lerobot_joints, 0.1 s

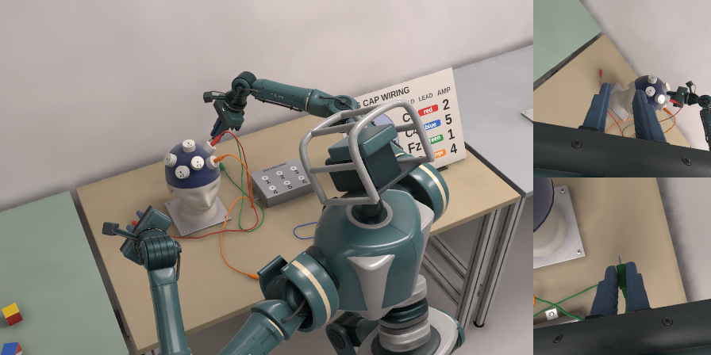R joints 101 16 -99 40 -69 68 -48, 702 -129 920, 35 32 -88, 90 -38 22, 11. L joints 138 101 -86 124 -77 72 50, 375 375 1133, 86 -31 -42, -1 -82 58, 27. Torso joints 249. Base. Camera -547 860 2116, 55 -52 -66, -71 -70 -3
{"right_j1.pos": 100.8, "right_j2.pos": 16.4, "right_j3.pos": -98.9, "right_j4.pos": 40.3, "right_j5.pos": -69.0, "right_j6.pos": 67.5, "right_j7.pos": -48.4, "right_grip.pos": 10, "left_j1.pos": 137.8, "left_j2.pos": 101.1, "left_j3.pos": -85.5, "left_j4.pos": 123.9, "left_j5.pos": -76.6, "left_j6.pos": 72.3, "left_j7.pos": 49.7, "left_grip.pos": 25, "t1.pos": 249.5, "forward.pos": 0.0, "left.pos": 0.0, "turn_left.pos": 0.0}

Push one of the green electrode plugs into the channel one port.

{"right_j1.pos": 102.2, "right_j2.pos": 16.7, "right_j3.pos": -97.3, "right_j4.pos": 39.9, "right_j5.pos": -68.3, "right_j6.pos": 71.6, "right_j7.pos": -58.1, "right_grip.pos": 0, "left_j1.pos": 137.8, "left_j2.pos": 101.1, "left_j3.pos": -85.5, "left_j4.pos": 124.0, "left_j5.pos": -76.6, "left_j6.pos": 72.3, "left_j7.pos": 49.8, "left_grip.pos": 25, "t1.pos": 249.5, "forward.pos": 0.2, "left.pos": 0.1, "turn_left.pos": 0.0}
